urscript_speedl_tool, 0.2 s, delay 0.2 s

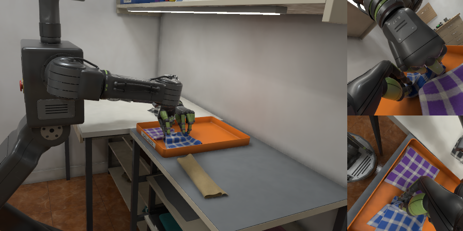R 6 471 1220, 26 81 -53, -33 59 74, 0, tips 14 34 125, 24 47 124, 8 50 125, -10 43 56, -22 42 51. L 89 475 1264, 25 80 -54, -34 59 73, 0, tips 17 -35 125, 25 -48 125, 3 -47 125, -10 -43 56, -22 -42 51. Base. Camera 1318, 2 30 95, 100 -7 0

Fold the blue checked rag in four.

speedl(in_tool([0.000, -0.030, -0.013, -0.07, 0.00, 0.00]), a=5) # right
rq_move(255) # right
set_thumb([0.000, 0.000, 0.000]) # right
set_index([0.000, 0.000, 0.000]) # right
set_middle([0.000, 0.000, 0.000]) # right
set_ring([0.000, 0.000, 0.000]) # right
set_little([0.000, 0.000, 0.000]) # right
speedl(in_tool([-0.001, -0.030, -0.012, -0.04, -0.01, 0.00]), a=5) # left
rq_move(255) # left
set_thumb([0.000, 0.000, 0.000]) # left
set_index([0.000, 0.000, 0.000]) # left
set_middle([0.000, 0.000, 0.000]) # left
set_ring([0.000, 0.000, 0.000]) # left
set_little([0.000, 0.000, 0.000]) # left
set_base([0.000, 0.000, 0.00])
